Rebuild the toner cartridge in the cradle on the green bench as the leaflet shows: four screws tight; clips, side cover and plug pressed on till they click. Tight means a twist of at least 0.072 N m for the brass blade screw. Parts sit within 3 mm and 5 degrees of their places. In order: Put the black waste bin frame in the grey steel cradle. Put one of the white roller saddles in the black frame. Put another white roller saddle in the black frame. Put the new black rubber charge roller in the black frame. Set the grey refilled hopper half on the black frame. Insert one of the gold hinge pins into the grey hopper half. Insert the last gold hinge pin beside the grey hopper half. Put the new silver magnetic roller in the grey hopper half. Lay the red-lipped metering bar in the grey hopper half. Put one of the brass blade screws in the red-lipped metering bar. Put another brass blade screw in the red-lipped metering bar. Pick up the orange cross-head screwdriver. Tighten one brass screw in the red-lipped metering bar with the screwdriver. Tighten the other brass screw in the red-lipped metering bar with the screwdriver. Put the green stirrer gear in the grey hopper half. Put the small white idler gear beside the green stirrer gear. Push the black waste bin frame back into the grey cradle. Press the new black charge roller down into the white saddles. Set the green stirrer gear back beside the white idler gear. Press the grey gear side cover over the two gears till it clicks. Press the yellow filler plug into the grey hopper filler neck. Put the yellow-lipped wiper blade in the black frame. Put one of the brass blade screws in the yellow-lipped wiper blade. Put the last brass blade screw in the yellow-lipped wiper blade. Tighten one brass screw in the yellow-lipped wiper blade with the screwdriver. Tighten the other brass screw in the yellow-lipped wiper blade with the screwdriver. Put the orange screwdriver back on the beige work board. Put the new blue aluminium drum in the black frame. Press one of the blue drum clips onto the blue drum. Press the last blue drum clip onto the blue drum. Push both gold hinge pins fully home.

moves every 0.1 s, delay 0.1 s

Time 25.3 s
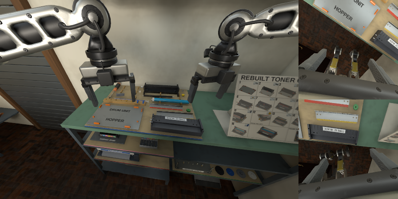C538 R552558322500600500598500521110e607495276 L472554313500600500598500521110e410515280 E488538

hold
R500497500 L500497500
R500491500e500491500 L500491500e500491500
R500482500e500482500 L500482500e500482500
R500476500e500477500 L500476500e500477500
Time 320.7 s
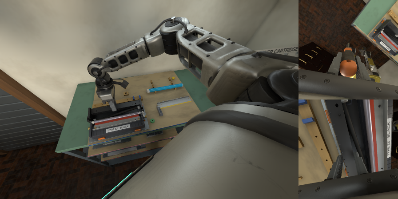C552 R455610322504599485523484404029e521532336 L406536250500600500579500561033e384508186 E462551

R500503501495500499500
R500504501495500499500
R500504501494500499500
R500503500495500499500
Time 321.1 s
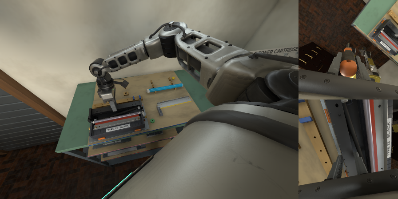C552 R455612322506597478523477405029e520535336 L406536250500600500579500561033e384508186 E462551

R499504501495500499500
R499503501496500499500
hold
hold
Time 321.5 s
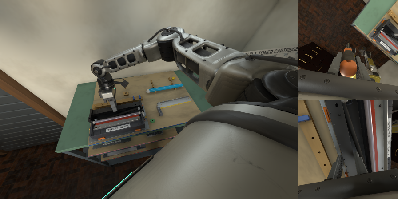C552 R455614323507596472522471407029e519537335 L406536250500600500579500561033e384508186 E462551

hold
hold
hold
R500502500499500500511
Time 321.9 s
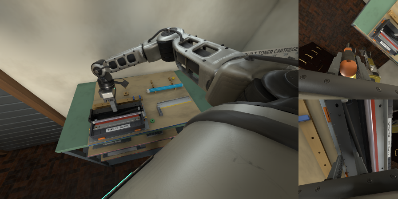C552 R455614323507596472522471407029e519537335 L406536250500600500579500561033e384508187 E462551

hold
hold
hold
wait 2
R499492502
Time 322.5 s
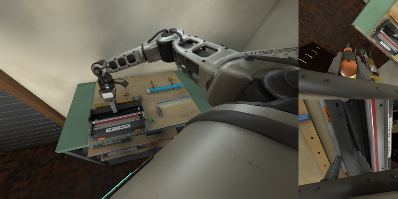C552 R455614323507596471522470407040e519538335 L406536250500600500579500561033e384508187 E462551

R499483505
R498477506
R497478504501500501500
R491487493506500502500
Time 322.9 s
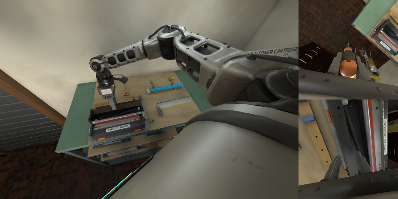C552 R454607325507596472522471407040e520534336 L406536250500600500579500561033e384508187 E462551

R486498482512500503500
R484504474514500503500
R484505474514500504500
R486504478513500503500
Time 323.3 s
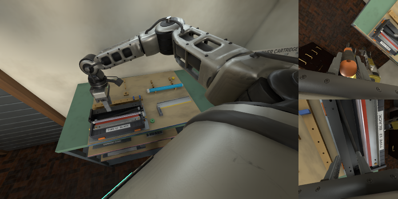C552 R448606317503599488523487404040e514530334 L406536250500600500579500561033e384508187 E462551

R489503483510500503500
R493501490505500502500e490493495
hold
hold
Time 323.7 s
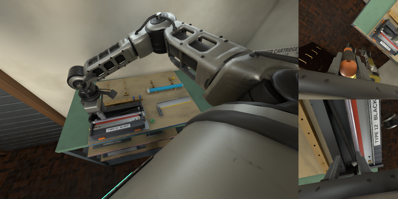C552 R444607311499600500524500403040e509527332 L406536250500600500579500561033e384508187 E462551

hold
hold
R493498496500500500460
R485495491
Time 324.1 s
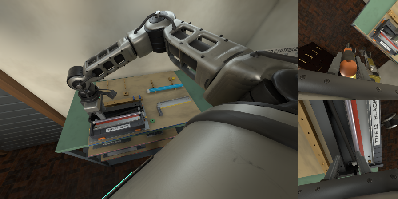C552 R443607310499600500524500403029e508527331 L406536250500600500579500561033e384508186 E462551

R476493484
R470493480
R466496477
R465500476
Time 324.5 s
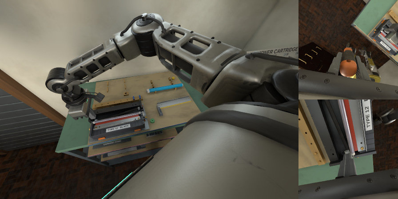C552 R431604302500600499524500403000e497528324 L406536250500600500579500561033e384508187 E462551

R470509478501499500500
R476518482
R487526490500500500500
R496530497
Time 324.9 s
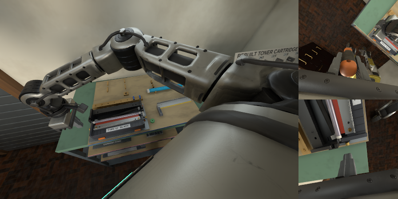C552 R421611295500600500524500403000e487534314 L406536250500600500579500561033e384508187 E462551

R502527501
R503520501
R503510501
R501503500
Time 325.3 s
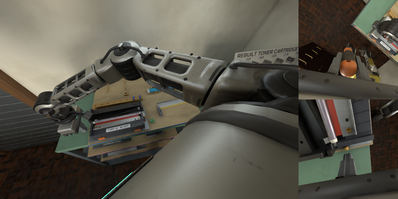C552 R422620295500600500524500403000e487539313 L406536250500600500579500561033e384508187 E462551

hold
hold
R503501501
R505502502
R505502503
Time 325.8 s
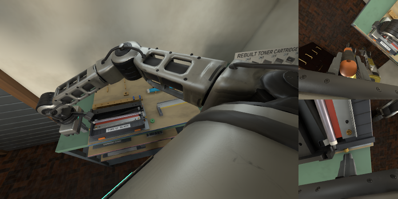C552 R423620295500600500524500403000e488539314 L406536250500600500579500561033e384508187 E462551

R505501501
R504499501
R504499501
R503499501
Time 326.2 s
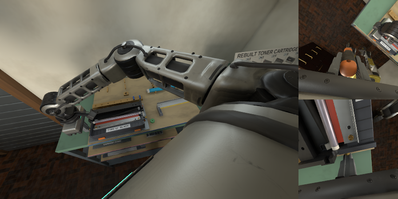C552 R425620296500600500524500403000e489539316 L406536250500600500579500561033e384508187 E462551

R502500501
hold
R501500500
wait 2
R496498499
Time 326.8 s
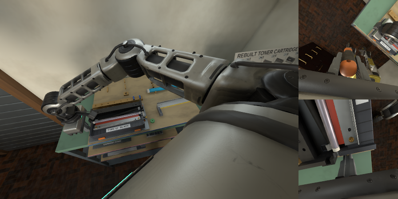C552 R425620296500600500524500403000e490539316 L406536250500600500579500561033e384508187 E462551

R492494498
R492483497
R496471499
R504462502
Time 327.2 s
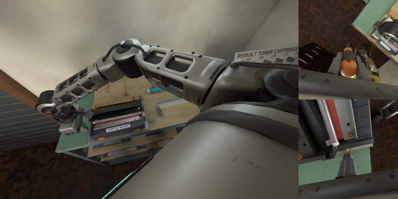C552 R423615295500600500524500403000e488535316 L406536250500600500579500561033e384508187 E462551

R513461507
R531474515
R548490523
R557498527e549486533
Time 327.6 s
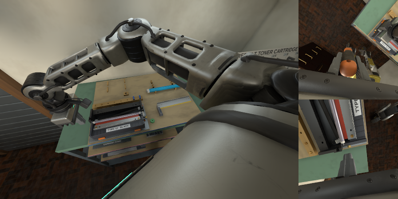C552 R432602300500600500524500403000e500526326 L406536250500600500579500561033e384508187 E462551

R559500527
R559502526
R558503525
R557505524
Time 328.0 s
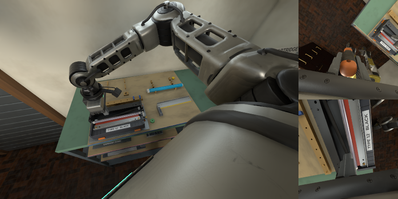C552 R457602311499600500524500403000e523522337 L406536250500600500579500561033e384508187 E462551

R556507522
R553509520
R548508518e550500501
R537507514e536499498
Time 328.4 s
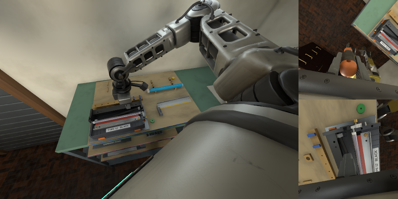C552 R480605320499600500524500403000e547523339 L406536250500600500579500561033e384508186 E462551

R524504510
R512502505
hold
hold
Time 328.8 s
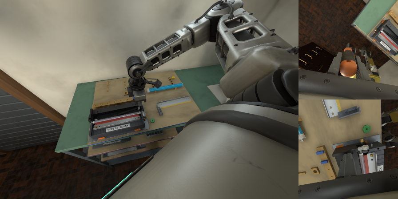C552 R489606324500600500524500403000e554522339 L406535250500600500579500561033e384507187 E462551

hold
hold
hold
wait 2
R507500496
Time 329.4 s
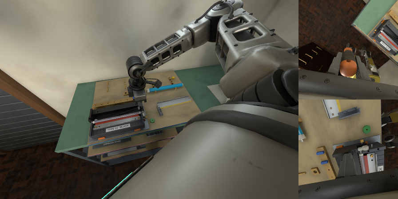C552 R489606324500600500524500403000e553522339 L406536250500600500579500561033e384507187 E462551

R517499491
R527498485
R531500482
R526510484
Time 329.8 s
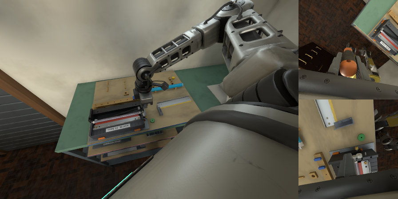C552 R498605318500600500524500403000e563523337 L406536250500600500579500561033e384507187 E462551

R517522489
R507530494
R499530497e491518503 Le499500500
R495523499e490515503
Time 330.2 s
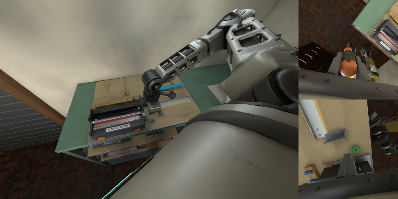C552 R502617315500600500524500403000e563530337 L406536250500600500579500561033e384508187 E462551

R493514499e489511502
R493506498e491505502
R494501498
R495499499
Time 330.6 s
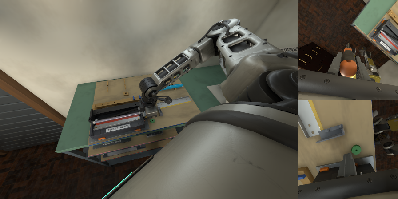C552 R500621314500600500524500403000e560533338 L406536250500600500579500561033e384508187 E462551

R495499499
R496499499
hold
hold
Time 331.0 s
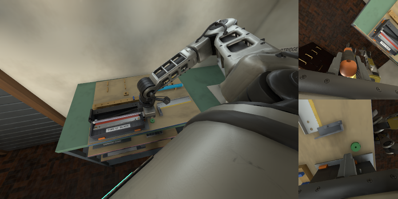C552 R498621314500600500524500403000e558533338 L406536250500600500579500561033e384508187 E462551

hold
R499500500
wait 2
R503498501
R508494502
R509483502
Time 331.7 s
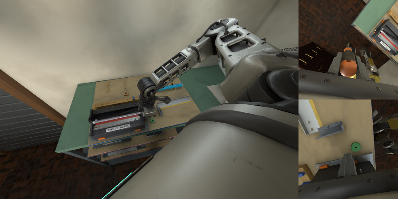C552 R500619314500600500524500403000e560532338 L406536250500600500579500561033e384508187 E462551

R505470501500500500516
R497460501500499500500
R489459501500498500500
R468474502500496500500e469484506
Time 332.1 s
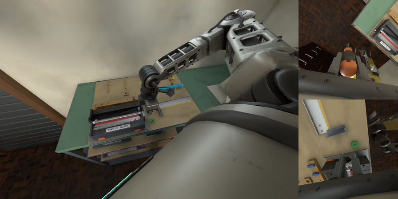C552 R499604315499600500525500403016e564526337 L406536250500600500579500561033e384508187 E462551

R448491503500494499500
R437499504500493499500
R437502502500493500500
R444508500500495501500
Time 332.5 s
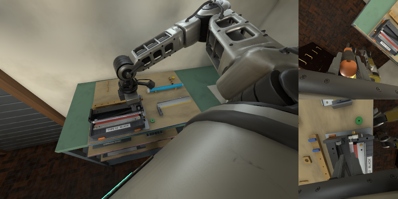C552 R475601316501600500534500406016e539523339 L406536250500600500579500561033e384508187 E462551

R453515498500497501500
R467518497
R479516497
R490510498
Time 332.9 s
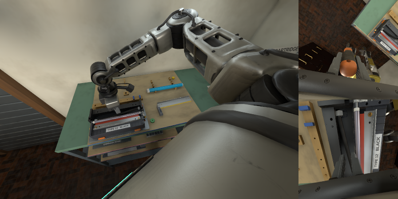C552 R460608315500600500537500407016e524528337 L406536250500600500579500561033e384508187 E462551

hold
hold
hold
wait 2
R501502500500499500500
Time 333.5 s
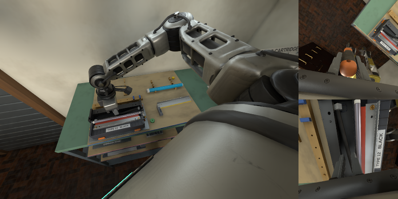C552 R459609315500600500537500407016e523529337 L406536250500600500579500561033e384508187 E462551

R501505500
R501506500
R501506500
R501506500
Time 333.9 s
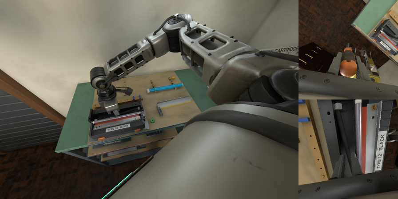C552 R459611315500600500538500407016e523530337 L406536250500600500579500561033e384508187 E462551

R500506500
R500506500
R500506500
R500506500
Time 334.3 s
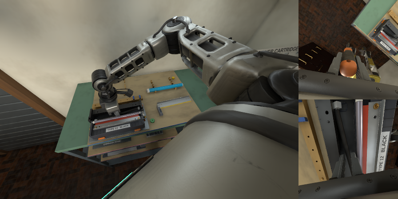C552 R459613315500600500538500407016e523531337 L406536250500600500579500561033e384508187 E462551

R500505500
R500505501
R500505500
R500504500
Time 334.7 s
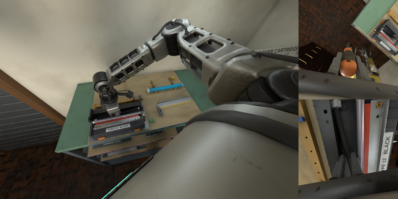C552 R459616315500600500538500407016e522533337 L406536250500600500579500561033e384508187 E462551

hold
hold
R500500499500500500484
hold
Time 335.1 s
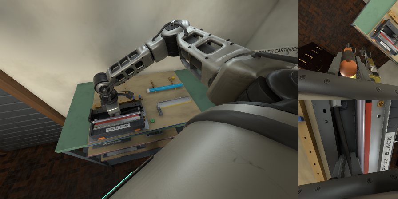C552 R459616315500600500538500407011e522533337 L406536250500600500579500561033e384508187 E462551

R500500500
hold
hold
hold
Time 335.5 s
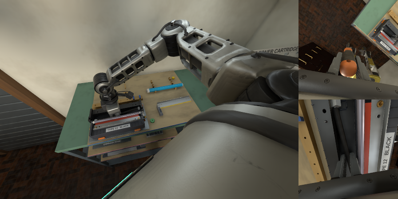C552 R459616315500600500538500407011e522533337 L406536250500600500579500561033e384508187 E462551

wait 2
R500499500
R499498500
R499497500500501500500
hold
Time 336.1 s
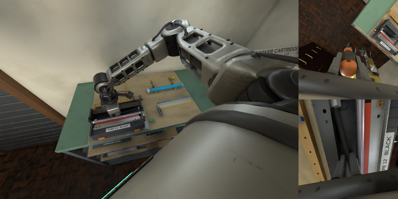C552 R459616315500600500537500407011e522533337 L406536250500600500579500561033e384508187 E462551

R499498500500501500500
R499498501500501500500
R499499501500501500500
R500499500500502500500
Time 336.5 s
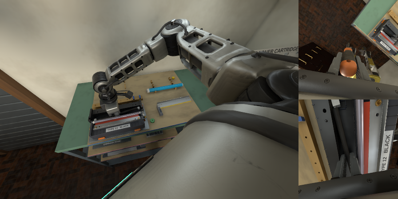C552 R459615315500600500536500407011e522532337 L406536250500600500579500561033e384508187 E462551

R500499500
hold
hold
hold
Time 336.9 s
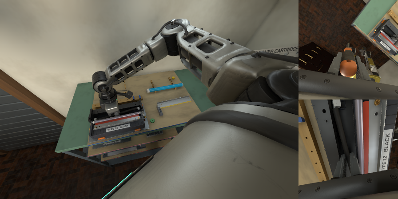C552 R459615315500600500534500406011e522532337 L406536250500600500579500561033e384508187 E462551

hold
hold
R500499500500502500500
Re497496499
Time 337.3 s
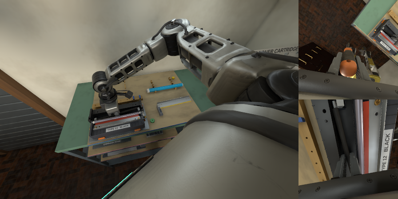C552 R459615315500600500534500406011e522532337 L406536250500600500579500561033e384508187 E462551

R500499500500502500500
R500499499500503500500
R500500499500503500500
R500499500500503500500
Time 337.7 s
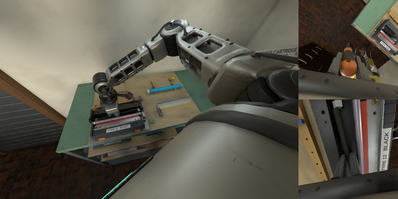C552 R459616315500600500530500405011e522533337 L406537250500600500579500561033e384508187 E462551

R500499500
R500499500500502500500
R500499500500503500500
R500499500500503500500
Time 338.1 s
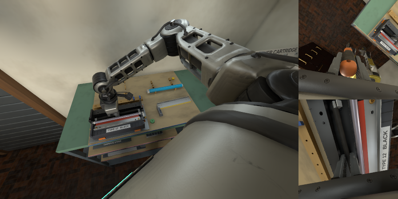C552 R459616315500600500527500404011e522533337 L406537250500600500579500561033e384508187 E462551

R500499500500502500500
R500500500500502500500
R500500500
hold
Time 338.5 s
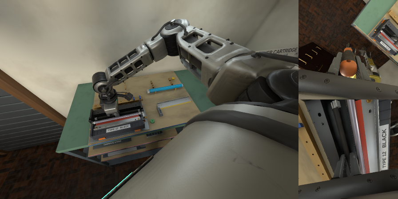C552 R459615315500600500523500403011e522533337 L406537250500600500579500561033e384508187 E462551

hold
hold
R500501500
R500502500500499500500
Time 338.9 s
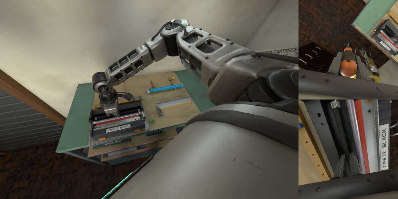C552 R459615315500600500523500403011e522533337 L406537250500600500579500561033e384508187 E462551

R501502500
R500502500
R500501500
hold
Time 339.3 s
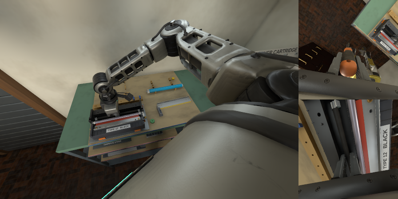C552 R459616315500600500524500403011e522533337 L406537250500600500579500561033e384508187 E462551

hold
R500501500500500500510
R500501500500500500505
hold
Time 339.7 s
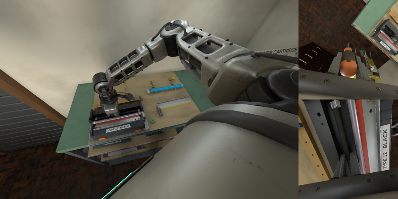C552 R459616315500600500524500403020e522533337 L406537250500600500579500561033e384508187 E462551

hold
hold
hold
R499493500
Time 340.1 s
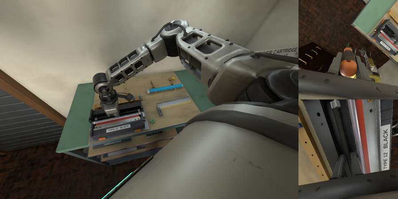C552 R459616315500600500524500403016e522533337 L406537250500600500579500561033e384508187 E462551

R496487499
R486489497
R476495494
R470499492
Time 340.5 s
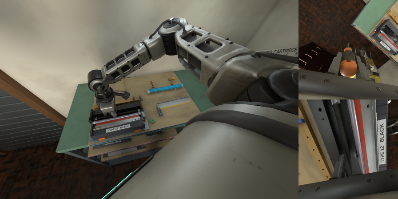C552 R453612314500600500524500403016e517532335 L406537250500600500579500561033e384508187 E462551

R469500492
R474501493
R480501495
R488500497
